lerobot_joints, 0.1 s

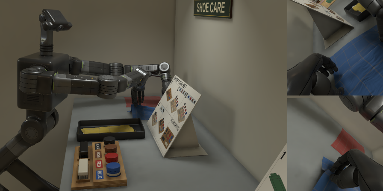R joints 88 -12 -85 56 106 -61 -43, 442 246 62, -1 3 -100, -25 97 3, 1, tips 15 40 125, 21 56 125, 4 55 125, -12 50 122, -28 52 109. L joints 79 37 -58 44 101 -83 -72, 622 306 46, 0 -1 -100, -28 96 -1, 43, tips 15 -17 124, 21 -75 125, 4 -76 125, -13 -75 122, -28 -78 109. Torso joints 236. Base. Camera 634 -1601 602, -7 96 -25, 100 8 0
{"right_j1.pos": 87.9, "right_j2.pos": -12.5, "right_j3.pos": -85.3, "right_j4.pos": 55.9, "right_j5.pos": 105.9, "right_j6.pos": -60.7, "right_j7.pos": -43.3, "right_grip.pos": 1, "right_thumb_x.pos": 14.7, "right_thumb_y.pos": 39.9, "right_thumb_z.pos": 124.5, "right_index_x.pos": 20.8, "right_index_y.pos": 56.5, "right_index_z.pos": 125.4, "right_middle_x.pos": 4.1, "right_middle_y.pos": 55.3, "right_middle_z.pos": 125.3, "right_ring_x.pos": -12.4, "right_ring_y.pos": 50.0, "right_ring_z.pos": 121.8, "right_little_x.pos": -27.9, "right_little_y.pos": 52.2, "right_little_z.pos": 109.2, "left_j1.pos": 79.0, "left_j2.pos": 36.7, "left_j3.pos": -58.3, "left_j4.pos": 43.8, "left_j5.pos": 101.1, "left_j6.pos": -82.7, "left_j7.pos": -72.2, "left_grip.pos": 45, "left_thumb_x.pos": 15.3, "left_thumb_y.pos": -17.4, "left_thumb_z.pos": 124.2, "left_index_x.pos": 21.0, "left_index_y.pos": -75.1, "left_index_z.pos": 125.5, "left_middle_x.pos": 4.3, "left_middle_y.pos": -75.6, "left_middle_z.pos": 125.1, "left_ring_x.pos": -12.9, "left_ring_y.pos": -75.4, "left_ring_z.pos": 121.8, "left_little_x.pos": -27.7, "left_little_y.pos": -77.6, "left_little_z.pos": 109.5, "t1.pos": 235.6, "forward.pos": 0.0, "left.pos": 0.0, "turn_left.pos": 0.0}

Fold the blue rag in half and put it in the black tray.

{"right_j1.pos": 87.9, "right_j2.pos": -12.5, "right_j3.pos": -85.3, "right_j4.pos": 55.9, "right_j5.pos": 105.8, "right_j6.pos": -60.7, "right_j7.pos": -43.3, "right_grip.pos": 0, "right_thumb_x.pos": 14.8, "right_thumb_y.pos": 41.1, "right_thumb_z.pos": 124.3, "right_index_x.pos": 20.8, "right_index_y.pos": 55.8, "right_index_z.pos": 125.2, "right_middle_x.pos": 4.1, "right_middle_y.pos": 54.6, "right_middle_z.pos": 125.0, "right_ring_x.pos": -12.3, "right_ring_y.pos": 49.8, "right_ring_z.pos": 121.7, "right_little_x.pos": -27.8, "right_little_y.pos": 52.1, "right_little_z.pos": 109.2, "left_j1.pos": 77.4, "left_j2.pos": 37.7, "left_j3.pos": -58.0, "left_j4.pos": 45.9, "left_j5.pos": 100.8, "left_j6.pos": -80.8, "left_j7.pos": -70.4, "left_grip.pos": 37, "left_thumb_x.pos": 15.3, "left_thumb_y.pos": -21.6, "left_thumb_z.pos": 123.8, "left_index_x.pos": 21.0, "left_index_y.pos": -72.9, "left_index_z.pos": 125.0, "left_middle_x.pos": 4.3, "left_middle_y.pos": -74.3, "left_middle_z.pos": 124.6, "left_ring_x.pos": -12.9, "left_ring_y.pos": -74.6, "left_ring_z.pos": 121.8, "left_little_x.pos": -27.6, "left_little_y.pos": -77.2, "left_little_z.pos": 109.5, "t1.pos": 235.6, "forward.pos": 0.0, "left.pos": 0.0, "turn_left.pos": 0.0}
